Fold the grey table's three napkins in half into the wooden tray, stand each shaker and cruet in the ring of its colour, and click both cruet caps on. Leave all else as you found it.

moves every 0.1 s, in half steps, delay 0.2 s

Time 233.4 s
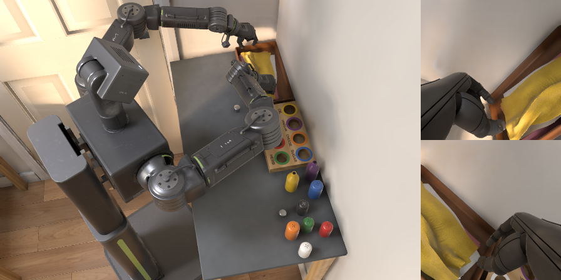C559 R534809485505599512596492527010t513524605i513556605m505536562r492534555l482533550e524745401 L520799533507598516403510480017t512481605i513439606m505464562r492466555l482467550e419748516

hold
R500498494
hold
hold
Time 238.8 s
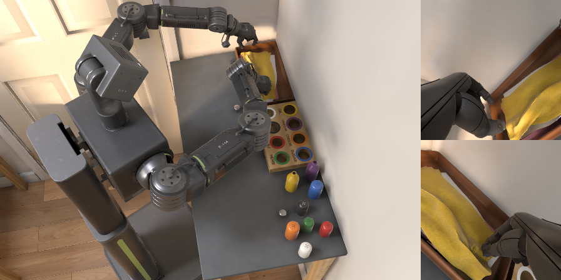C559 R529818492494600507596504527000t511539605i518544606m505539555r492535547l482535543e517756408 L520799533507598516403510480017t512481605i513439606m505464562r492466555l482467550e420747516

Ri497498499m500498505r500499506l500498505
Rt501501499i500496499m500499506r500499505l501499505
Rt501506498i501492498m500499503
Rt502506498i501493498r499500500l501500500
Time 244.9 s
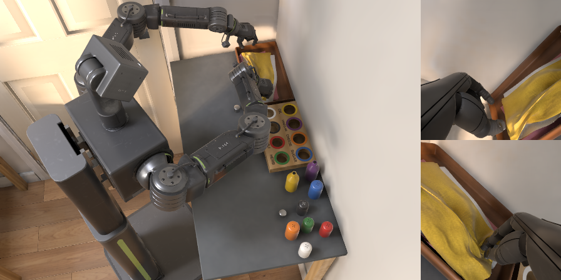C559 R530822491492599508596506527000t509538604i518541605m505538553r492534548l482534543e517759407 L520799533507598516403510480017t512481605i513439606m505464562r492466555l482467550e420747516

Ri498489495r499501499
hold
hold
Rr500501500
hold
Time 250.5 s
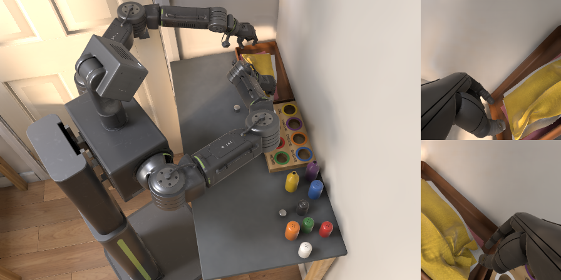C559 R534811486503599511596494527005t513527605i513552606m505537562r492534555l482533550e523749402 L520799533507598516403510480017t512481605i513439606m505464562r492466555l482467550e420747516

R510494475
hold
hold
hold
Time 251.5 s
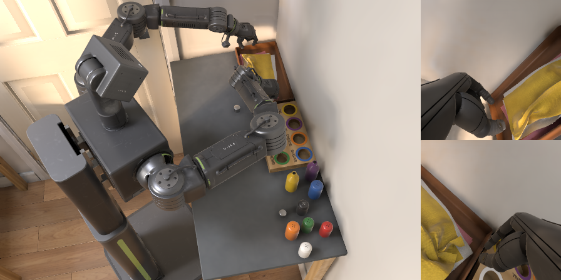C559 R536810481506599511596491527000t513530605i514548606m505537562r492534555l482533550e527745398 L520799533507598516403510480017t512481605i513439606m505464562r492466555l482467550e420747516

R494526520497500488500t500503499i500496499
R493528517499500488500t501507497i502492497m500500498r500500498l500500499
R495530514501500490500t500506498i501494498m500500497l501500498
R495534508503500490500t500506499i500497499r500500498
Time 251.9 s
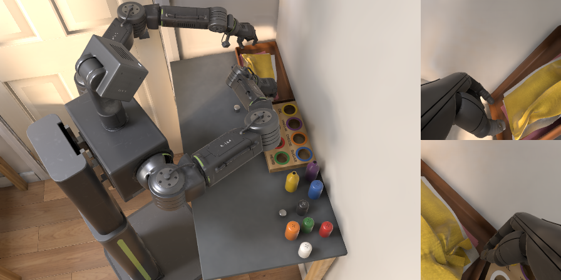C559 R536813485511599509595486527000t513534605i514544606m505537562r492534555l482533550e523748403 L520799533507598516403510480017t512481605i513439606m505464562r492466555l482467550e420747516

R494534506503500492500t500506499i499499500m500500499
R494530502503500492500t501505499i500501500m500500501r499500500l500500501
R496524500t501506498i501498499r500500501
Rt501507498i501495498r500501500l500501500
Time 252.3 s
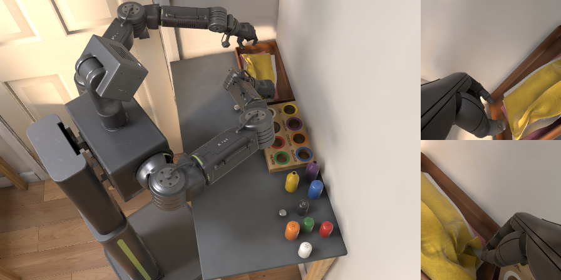C559 R535819487517598510594481527000t512533605i514542605m505537559r492534553l483533548e519752406 L520799533507598516403510480017t512481605i513439606m505464562r492466555l482467550e420747516

R498506498500500498500t501508497i502491497m500500499r500501499l500501499
Rt501508498i501491497m500500497r500500498l500500498
Rr500500498l500500498
Rt501508498m500500497r500500498
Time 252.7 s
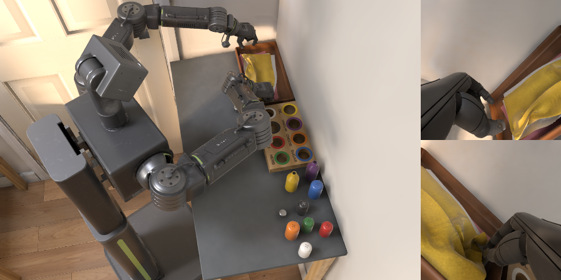C559 R535822487519598510594479527000t512535605i515544606m505537560r492534553l482533548e518754407 L520799533507598516403510480017t512481605i513439606m505464562r492466555l482467550e420747516

Ri501491497r500501498l500501498
Rm500500498
Rr500501499
hold
hold
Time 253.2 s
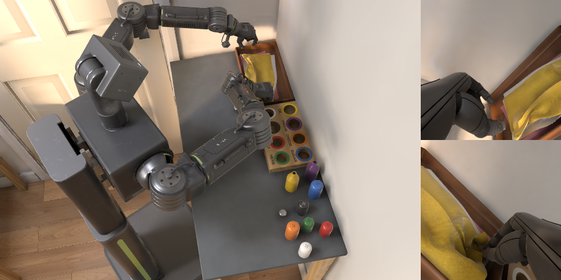C559 R535822487519598510594479527000t512535605i514543605m505537556r492535550l482534545e518755407 L520799533507598516403510480017t512481605i513439606m505464562r492466555l482467550e420747516

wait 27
R500500498
R498502498
R498504498
R496504498
R498504498
hold
R498502498
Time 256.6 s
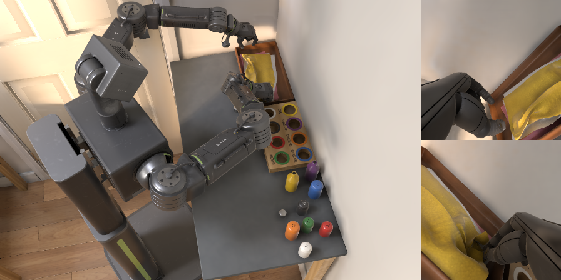C559 R535823488519598510594479527000t512535605i514542605m505537556r492535550l482534545e518755408 L520799533507598516403510480017t512481605i513439606m505464562r492466555l482467550e420747516

R498500498
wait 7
R502500498
R506500498
R508500499
R510500501
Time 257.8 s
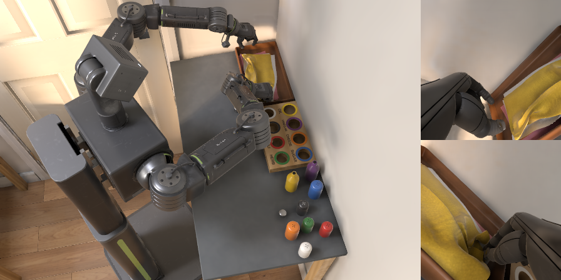C559 R534823488519598510594478527000t511535605i514543605m505537556r492535550l482534545e518755408 L520799533507598516403510480017t512481605i513439606m505464562r492466555l482467550e420747516

R510500501
R510500501
R510500499
R510500499
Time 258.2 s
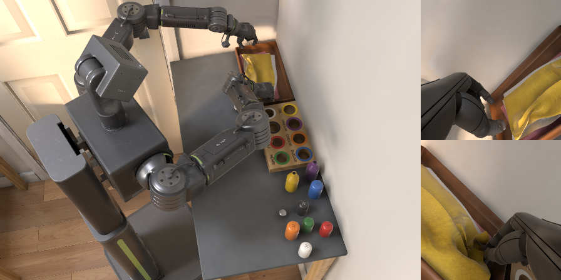C559 R536823488519598510594479527000t511535605i514542605m505537556r492535550l482534545e517755408 L519799533507598516403510480017t512481605i513439606m505464562r492466555l482467550e420747516

R510500499
R510500501
R510500501
R510500501
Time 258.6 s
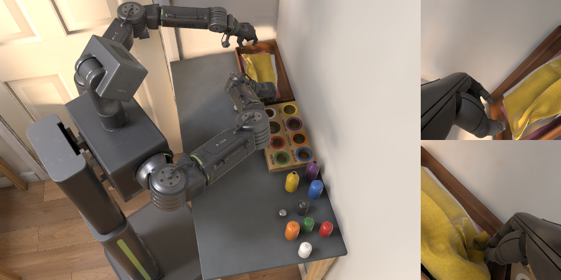C559 R537823488519598510594479527000t511535605i514542605m505537556r492535550l482534545e517756408 L519799533507598516403510480017t512481605i513439606m505464562r492466555l482467550e420747516

R510500499
R510500499
R510498499
R510500501
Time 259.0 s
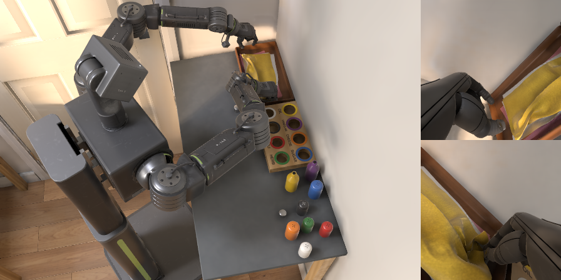C559 R539823489519598510594479527000t511535605i514542605m505537556r492535550l482534545e517756408 L520799533507598516403510480017t512481605i513439606m505464562r492466555l482467550e420747516

R510500501
R510500501
R508500499
R508500499
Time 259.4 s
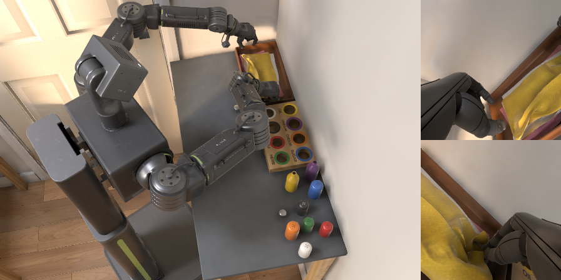C559 R541823489519598510594479527000t511535605i514542605m505537556r492535550l482534545e517756408 L520799533507598516403510480017t512481605i513439606m505464562r492466555l482467550e420747516

hold
hold
hold
hold
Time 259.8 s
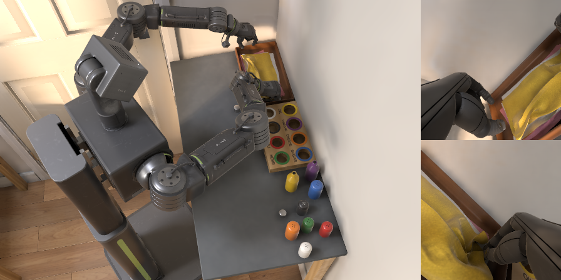C559 R542823490519598510594479527000t512535605i514542605m505537556r492535550l482534545e517756408 L519799533507598516403510480017t512481605i513439606m505464562r492466555l482467550e420747516

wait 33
R500490498
R500480496500500502500
R500468496
R500458494500500504500
R499454492
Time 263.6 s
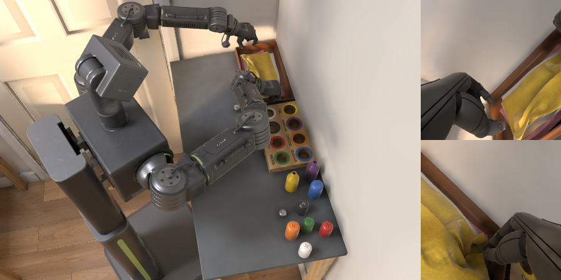C559 R542822490519598510594479527000t511535605i514542605m505537556r492535550l482534545e517756408 L520799533507598516403510480017t512481605i513439606m505464562r492466555l482467550e420747516

R497452488500500504500
R493456481500498504500
R490458475500496506500t501504499i500497499m500500501r500500501l500500501
R487462465500496506500i500498499m500500503r500499502l501499502e529468468
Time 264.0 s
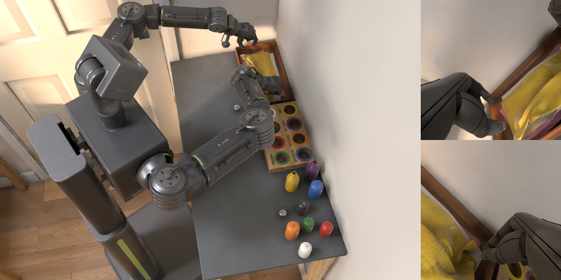C559 R542815489517598510594481527000t511535605i514542605m505537556r492535550l482534545e520752406 L520799533507598516403510480017t512481605i513439606m505464562r492466555l482467550e420747516

R483464461498496506500i501498499m500500504r500499503l501499503
R483470463t501504498
R486478469498498504500t501502499i501500500m500500503r500500502l500500502e516474479
R492488479i500501500r500500502e507480491
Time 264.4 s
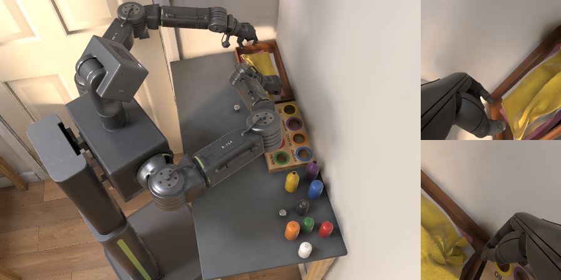C559 R540809484514599510594484529000t511534605i514542605m505537559r492534552l482533547e524747401 L520799533507598516403510480017t512481605i513439606m505464562r492466555l482467550e420747516

R495494488m500500502l500500502
hold
Rm500500501r500500501
hold
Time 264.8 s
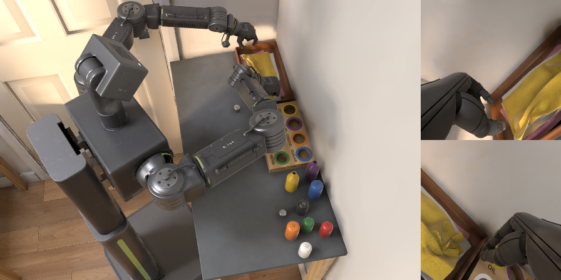C559 R538807481513599509594485530000t512533605i515542605m505537561r492534554l482533549e526743399 L520799533507598516403510480017t512481605i513439606m505464562r492466555l482467550e420747516

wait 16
Rt501505498i500499499l500500499
Rr500500499
Rt501504499i500500499m500500499
hold
hold
Rt500503499i500501500
Ri500502500m500500501r500500501
Rl500500501
Rt501504499i500501500
hold
hold
Rl500500499
hold
hold
hold
hold
hold
hold
hold
hold
hold
R495492492500498500500 L487488493498498494500e486512505
R491482485500496498500e509486493 L473478488499494488500e461510509
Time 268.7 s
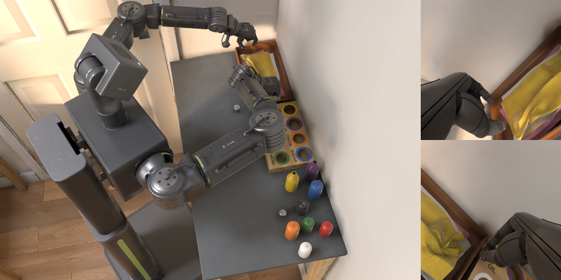C559 R538807481513599509594485530000t512533605i515542605m505537562r492534555l482533549e526743399 L520799533507598516403510480017t512481605i513439606m505464562r492466555l482467550e420746516

R484470475498492496500e509462487 L453464482496490478500e431508515
R477460464496490496500e507440487 L436452475496486470500e405500515
R472458454494488496500r500500499e505428482 L424450470493484465500
R472458448494488496500e504424478 L418448467493484463500
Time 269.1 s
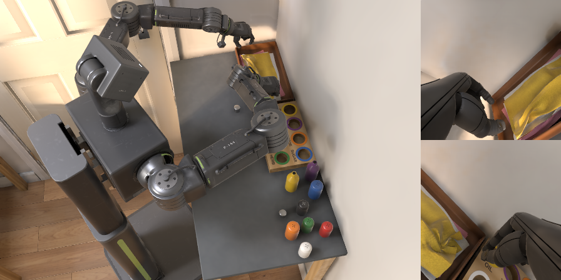C559 R537804479514599509593484532000t512533605i515542605m505537562r492534555l482533549e527741397 L515796532514598515404517477017t512481605i513439606m505464562r492466555l482467550e414747517

R473460442496488496500e502422472 L416454465497482464500
R473462438496486496500m500500499e501422468 L417458463501480464500
R473464430498486496500e501424458 L415464461507478466500
R472466424500484496500e506436446 L413464459510478469500
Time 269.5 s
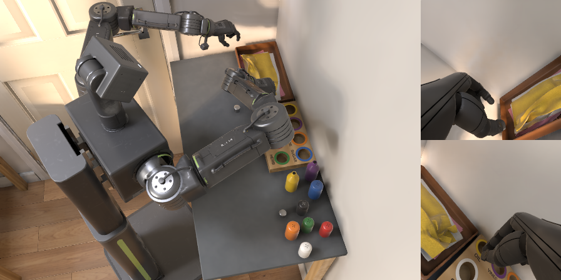C559 R532798471516598508590482539000t512533605i515542605m505537562r492534554l482533549e528729393 L503788527532594515412535467017t512481605i513439606m505464562r492466555l482467550e396748519

R473468416500484498500e513450433 L411468459514476471500
R473470412502484498500t501505498i501499499e516462427 L413470459514478471500
R476476422500488498500 L425476464514480475500
R481482436500490500500t500504499i500500499m500500499r500500499 L442482469510486481500
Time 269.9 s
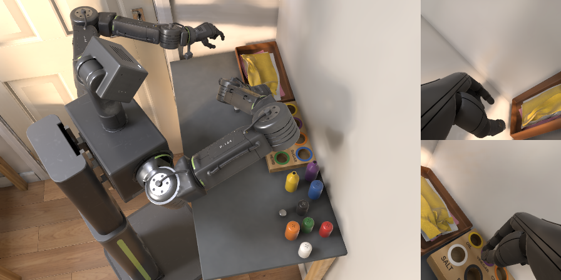C559 R528792459517598510586480547000t512533605i515542605m505537561r492534554l482533549e529718385 L489782522545586525425552459017t512481605i513439606m505464562r492466555l482467550e380749516

R489490461500494500500 L463490481507490489500
R496494480t501503499
Rt501503499i500502500m500500501r500500501
hold
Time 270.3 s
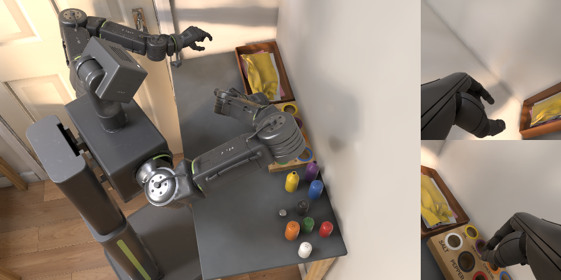C559 R525789450517598511583479551000t511533605i515541605m505537560r492534554l482533549e531714376 L481779518551579534434561457017t512481605i513439606m505464562r492466555l482467550e370748513

Ri500501500 L498498498500500500500
Rt501504499 L498498496
hold
hold
hold
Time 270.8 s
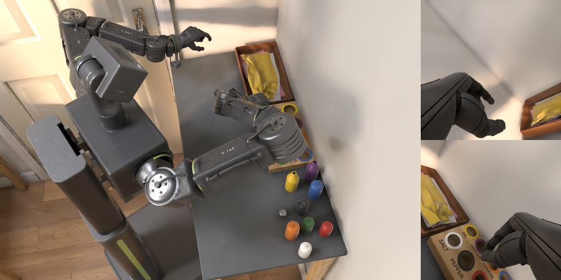C559 R525789449517598511583479551000t512533605i515542605m505537561r492534555l482533549e531714375 L480779518551579534434562456017t512481605i513439606m505464562r492466555l482467550e370748512

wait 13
Rr500500499
hold
hold
Rm500500499
hold
Rt500503498
hold
Rt500504498i500500499 L500500498e498516498
Rt501506498i501499499m500500499r499500499l500500499 Le498528496
Ri501499499m500500498r499500498l500500498 Le496536494
Rm500500498 Le494536494
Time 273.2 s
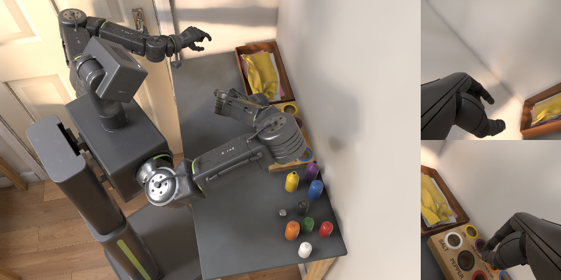C559 R525789449517598511583479551000t511533604i515542605m505537560r492534554l482533549e531714375 L480779518551579534434562457017t512481605i513439606m505464562r492466555l482467550e370748512

Rt501505499 Le495540492
Rt501504499 Le497550488
Ri500501500 Le495556486
Rt501504499 Le498570480
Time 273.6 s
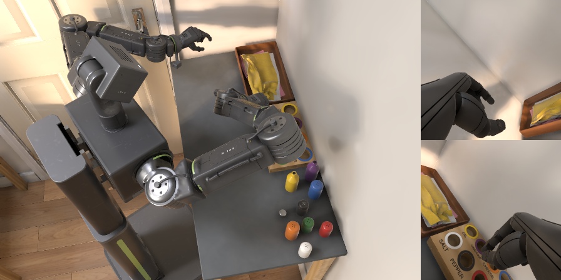C559 R525789449517598511583479551000t511533604i516541605m505537558r491534552l482533547e531714375 L480780518551579534434561456017t512481605i513439606m505464562r492466555l482467550e369753511

Rm500500501r500500501 L498498498e500586472
Le505604462
Rt501503499l501500501 Le512618451
Ri500502500 Le521628439
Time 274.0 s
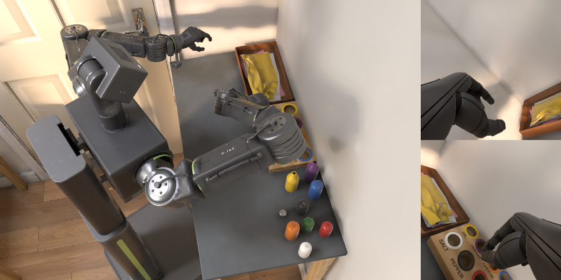C559 R525789449517598511583479551000t511533604i516541605m505537558r491534552l482533547e531714375 L481780517551579534434561457017t512481605i513439606m505464562r492466555l482467550e368763509

Ri500502500 Le534634426
Ri500501500 Le549636416
Rt501504498 Le564630407
Le578622400
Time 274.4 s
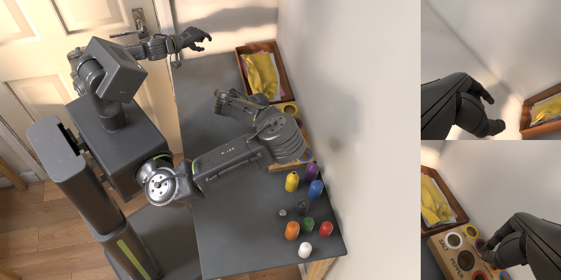C559 R525789449517598511583479551000t511533604i516541605m505537559r491534553l482533548e531714375 L480779517551579534434561456017t512481605i513439606m505464562r492466555l482467550e371783500

Rt501505498i500500499r500500499l500500499 L500498498e593610395
Ri500500499m500500499 Le603596390
Ri500500499 Le587568413
Ri500500499m500500498r500501499l500500499
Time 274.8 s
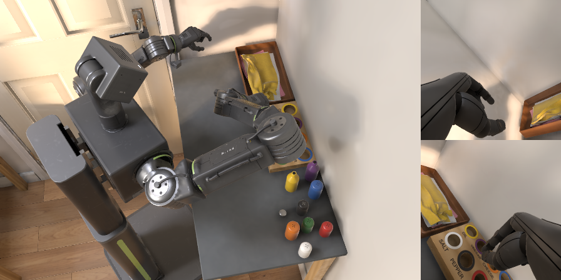C559 R525789449517598511583479551000t512533604i516541605m505537559r491534553l482533548e531714375 L480779518551579534434562456017t512481605i513439606m505464562r492466555l482467550e381803485

Ri500500499r500501499
Ri500500499
Ri500501500
Rt500504499i500501500
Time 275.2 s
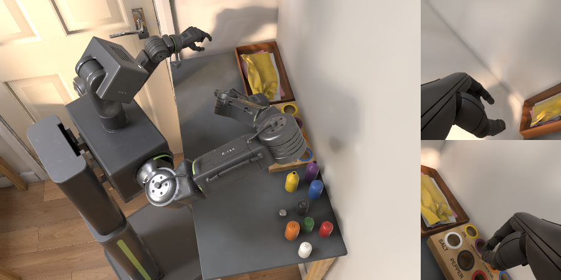C559 R525789449517598511583479551000t511533604i516541605m505537558r491535552l482533547e531714375 L481779518551579534434562456017t512481605i513439606m505464562r492466555l482467550e392811474

hold
Ri500501499 B499504494
Ri500501499 B498513481
Ri500501499 B497525464
Ri500501499 B496536449
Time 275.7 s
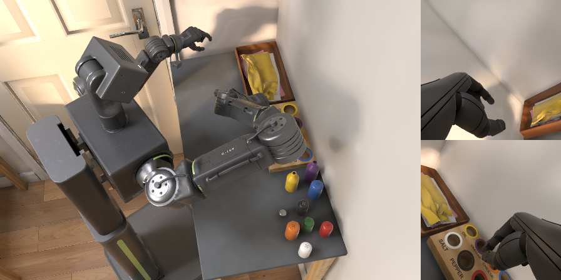C559 R525789449517598511583479551000t511533604i516541605m505537557r491535551l482533546e531714375 L481779517551579534434562457017t512481605i513439606m505464562r492466555l482467550e392811474

Ri500501499 B495545438
Ri500501499 B495549432
Ri500501499 B495550430
Ri500501499 B495547434
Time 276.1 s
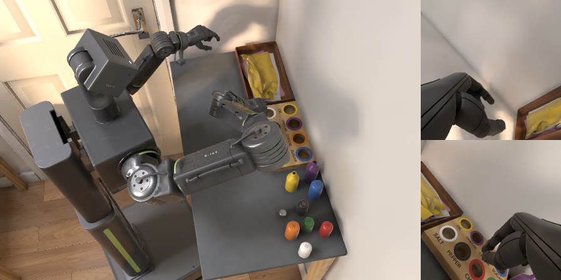C559 R523789444519598509590479539000t511533604i516541605m505537557r491535551l482533546e519714370 L489779518555579527429562466017t512481605i513439606m505464562r492466555l482467550e395811487

B495541442
B496531454
B497520470
B499509487
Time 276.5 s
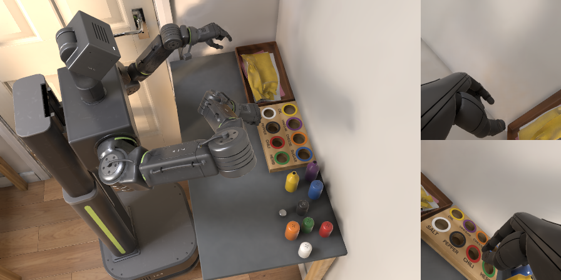C559 R519789439520598505595479521000t511533604i516541605m505537557r491535551l482533546e501714366 L499780518560579516424562480017t512481605i513439606m505464562r492466555l482467550e401811505

hold
L498498496
hold
R496498502
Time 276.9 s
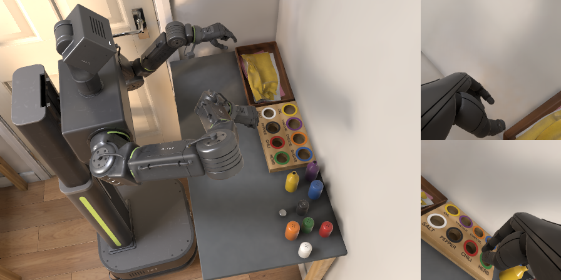C559 R518789436520598504597479516000t511533604i516541605m505537557r491535551l482533546e495714365 L502779516560579512423562484017t512481605i513439606m505464562r492466555l482467550e404811509

hold
hold
hold
hold
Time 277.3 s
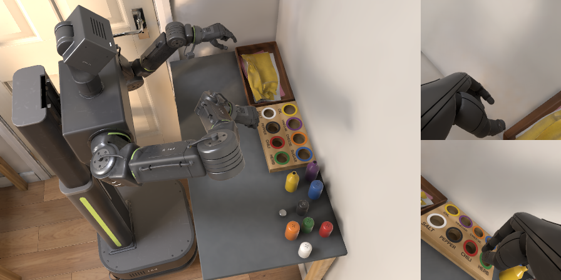C559 R518789436520598504596479516000t511533604i516541605m505537557r491535551l482533546e496714365 L502779517560579512423562484017t512481605i513439606m505464562r492466555l482467550e404811509

hold
Rt501504498i501501499
Ri501501499
Rt500501499i501502500
Rt500495501i499513503m500499506
Rt500481503i501532503m499506527r500500501
Rt500463502i502541501m499527544r500500502l501500501
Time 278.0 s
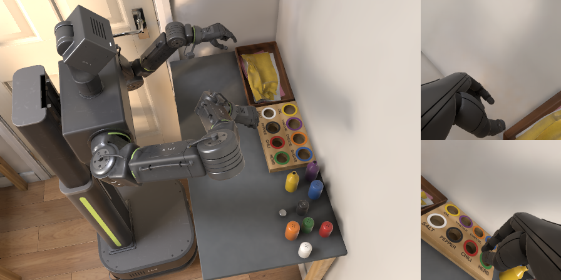C559 R518789436520598504596479516000t511533603i517541605m505537557r491535551l482533546e496714365 L502779516560579512423562484017t512481605i513439606m505464562r492466555l482467550e404811509

Rt501463499i504536497m500548540
Rt501471496m501543522r500500502l500500501
Ri502513496m500526505r500500502l500500501
Rt501494498m500514500l500500501
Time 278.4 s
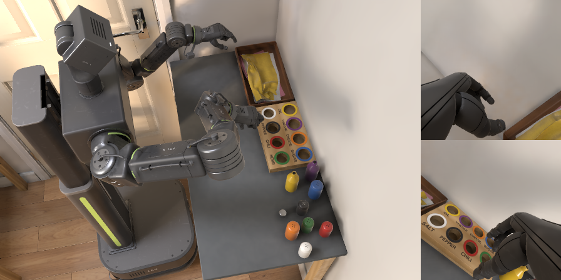C559 R518789436520598504596479516053t511502606i518577608m505558600r492535553l482533547e496714365 L502779516560579512423562484017t512481605i513439606m505464562r492466555l482467550e404811509

Rl500500501
R499498492t500504502i500499500m500494500r500499501l500500502
R504498474t500510502i500492501m500489500
R510498451t500516502i500491500m500489500
